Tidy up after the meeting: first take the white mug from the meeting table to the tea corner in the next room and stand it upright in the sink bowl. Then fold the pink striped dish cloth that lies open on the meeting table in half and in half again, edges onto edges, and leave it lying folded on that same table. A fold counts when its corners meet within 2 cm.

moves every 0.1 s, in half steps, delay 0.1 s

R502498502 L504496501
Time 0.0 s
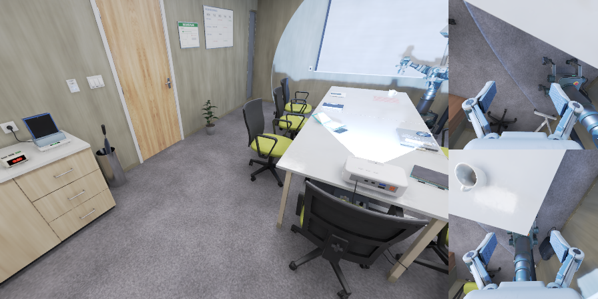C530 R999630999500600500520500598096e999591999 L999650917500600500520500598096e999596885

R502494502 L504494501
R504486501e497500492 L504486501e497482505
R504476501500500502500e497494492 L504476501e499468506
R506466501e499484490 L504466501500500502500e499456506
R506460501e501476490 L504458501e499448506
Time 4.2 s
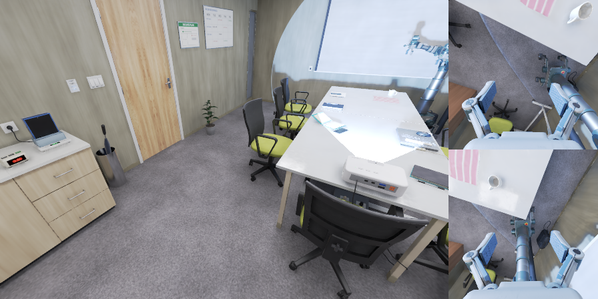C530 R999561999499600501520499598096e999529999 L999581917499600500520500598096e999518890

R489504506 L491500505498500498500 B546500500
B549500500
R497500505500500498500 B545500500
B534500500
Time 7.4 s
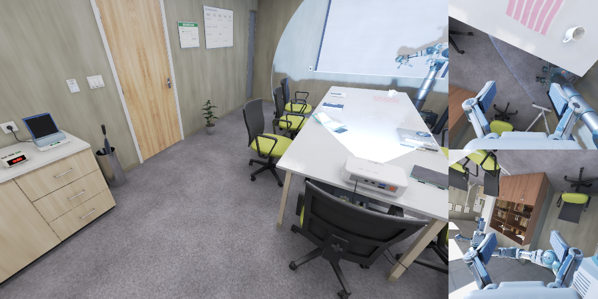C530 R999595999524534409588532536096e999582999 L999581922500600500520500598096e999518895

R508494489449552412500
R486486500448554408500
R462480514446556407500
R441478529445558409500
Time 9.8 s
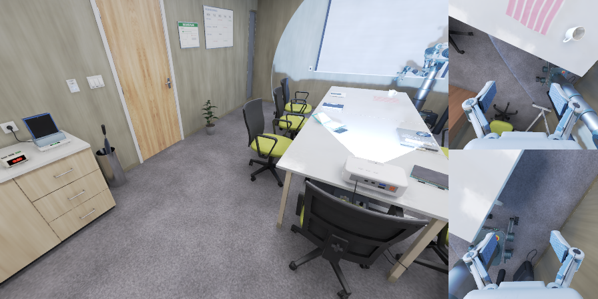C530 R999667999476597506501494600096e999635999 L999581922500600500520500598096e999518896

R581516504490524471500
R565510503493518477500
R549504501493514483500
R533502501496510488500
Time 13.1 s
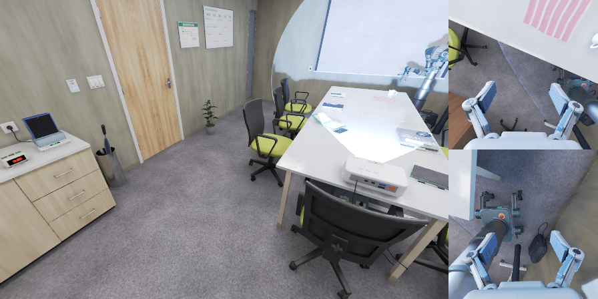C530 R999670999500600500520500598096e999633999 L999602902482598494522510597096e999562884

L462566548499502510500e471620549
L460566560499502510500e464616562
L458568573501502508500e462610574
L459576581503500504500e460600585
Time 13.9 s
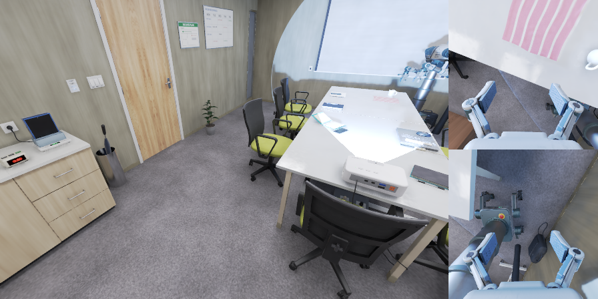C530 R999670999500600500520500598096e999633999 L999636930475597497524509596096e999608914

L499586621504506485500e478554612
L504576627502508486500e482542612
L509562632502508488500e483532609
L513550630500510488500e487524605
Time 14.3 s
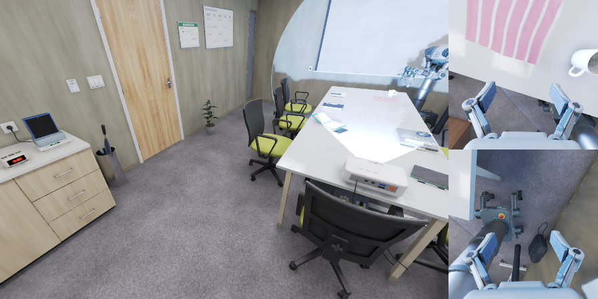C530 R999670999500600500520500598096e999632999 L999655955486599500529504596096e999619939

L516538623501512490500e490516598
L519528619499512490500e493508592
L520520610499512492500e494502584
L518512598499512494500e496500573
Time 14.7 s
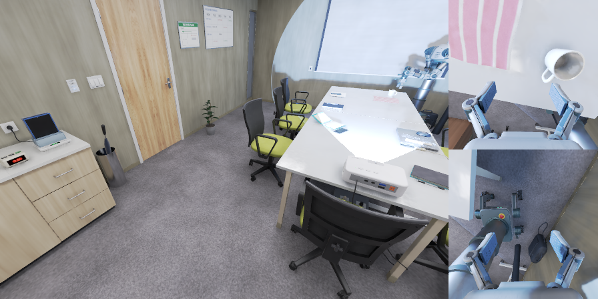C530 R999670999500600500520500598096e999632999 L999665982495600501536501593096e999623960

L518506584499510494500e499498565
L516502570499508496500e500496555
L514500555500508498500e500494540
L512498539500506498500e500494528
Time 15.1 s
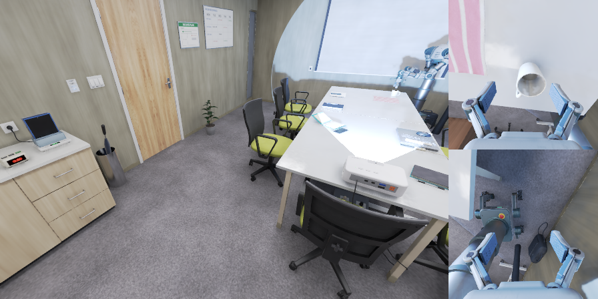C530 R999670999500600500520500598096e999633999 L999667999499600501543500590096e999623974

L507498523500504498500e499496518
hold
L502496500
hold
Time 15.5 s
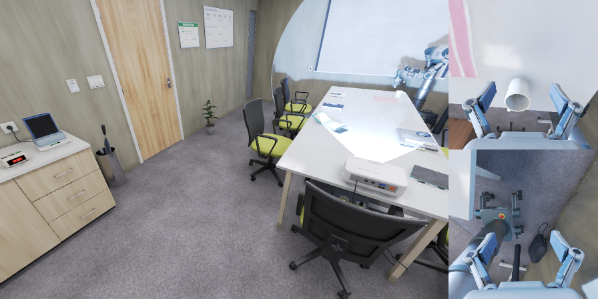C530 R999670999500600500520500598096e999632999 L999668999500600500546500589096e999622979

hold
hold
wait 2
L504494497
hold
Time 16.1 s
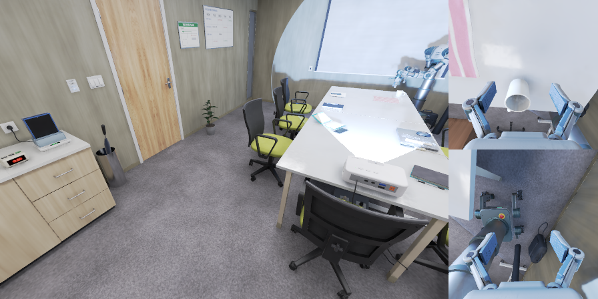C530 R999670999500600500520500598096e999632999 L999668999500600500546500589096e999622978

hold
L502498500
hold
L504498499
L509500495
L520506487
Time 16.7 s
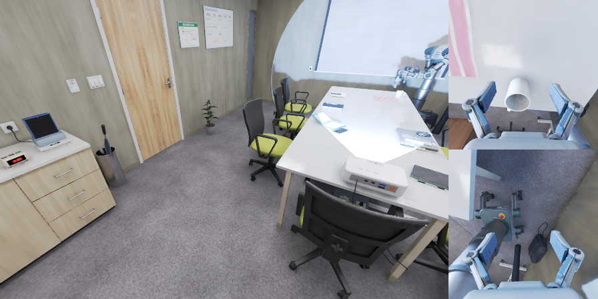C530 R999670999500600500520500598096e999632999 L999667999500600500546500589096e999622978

L533512477
L542516470
L550520467
L550522467
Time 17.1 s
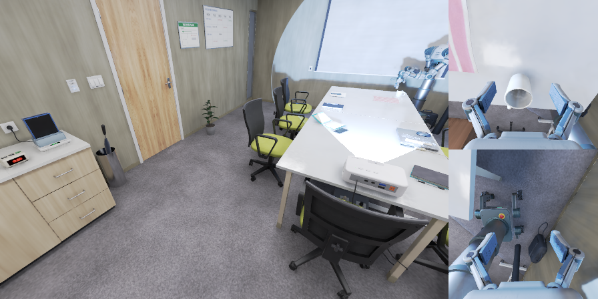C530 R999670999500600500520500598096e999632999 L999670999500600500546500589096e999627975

L548520467
L544518471
L533512479
L520506487
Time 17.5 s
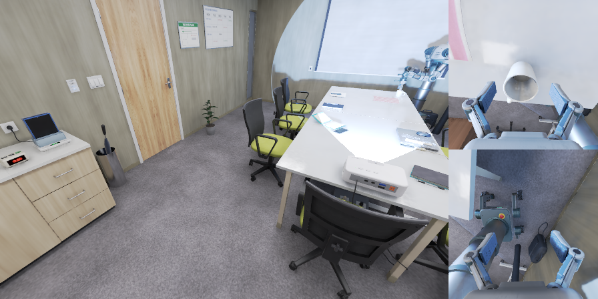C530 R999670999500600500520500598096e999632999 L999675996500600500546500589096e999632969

L509502495
hold
hold
hold
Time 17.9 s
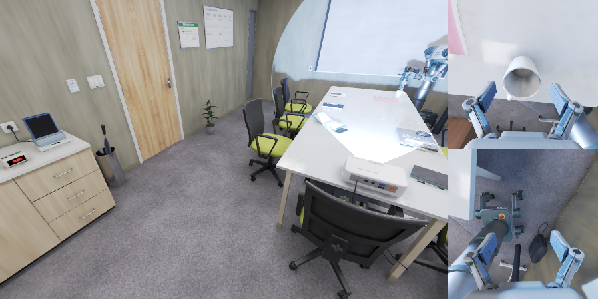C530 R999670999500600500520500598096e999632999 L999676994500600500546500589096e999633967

hold
L502500500
L504508497498498502500
L504518497
L504528499
L504536499
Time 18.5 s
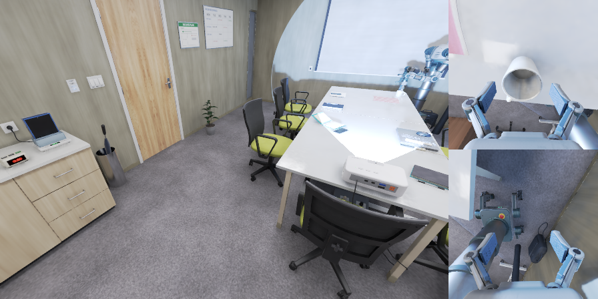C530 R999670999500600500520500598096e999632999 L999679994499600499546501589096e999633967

L504540499
L502534500
L502522500
L502508500
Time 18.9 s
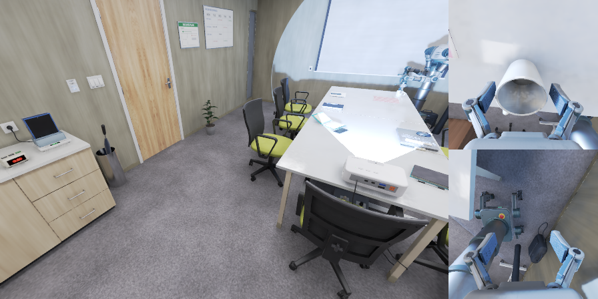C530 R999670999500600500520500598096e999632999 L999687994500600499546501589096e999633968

hold
hold
L502498500500500500462
hold
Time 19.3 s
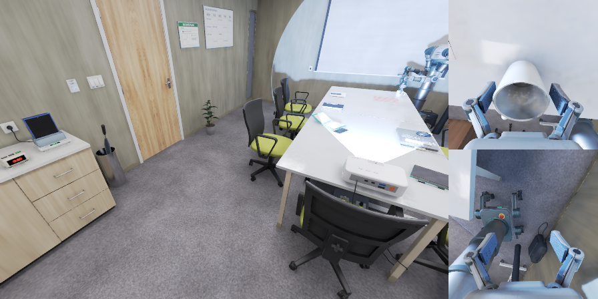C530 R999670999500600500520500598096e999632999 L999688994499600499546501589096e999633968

hold
hold
hold
hold
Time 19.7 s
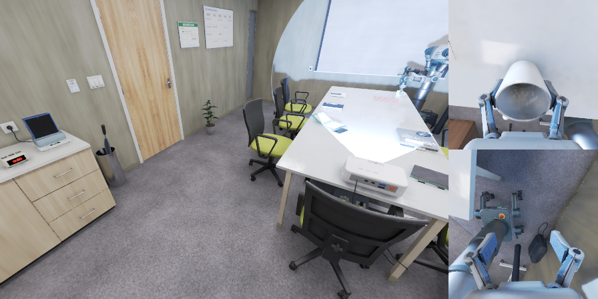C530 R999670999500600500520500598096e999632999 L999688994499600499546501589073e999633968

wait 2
L502488500
L502478500
L500458500
L500444500
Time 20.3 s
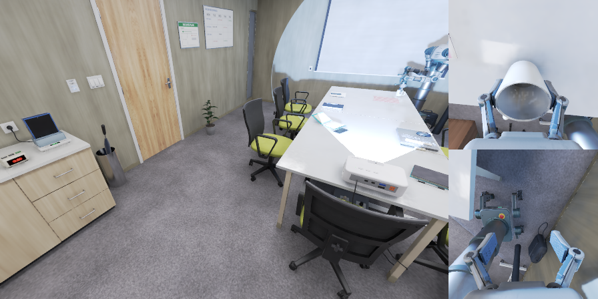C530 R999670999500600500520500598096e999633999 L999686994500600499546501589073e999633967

L507440503500496500500
L513446508500492500500
L527462516500484500500
L537478521500476500500
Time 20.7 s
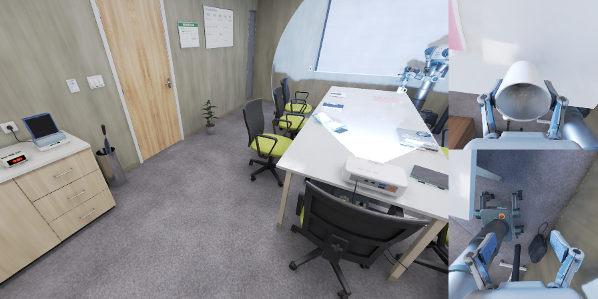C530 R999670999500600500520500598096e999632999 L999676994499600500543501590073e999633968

L542488524500472500500
L542492524500474498500
L533496520500480498500
L522496511500488500500
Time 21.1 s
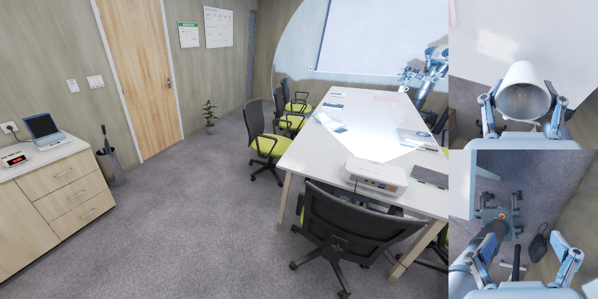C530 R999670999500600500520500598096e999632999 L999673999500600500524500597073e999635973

L511496505500494500500
L504496501
hold
hold
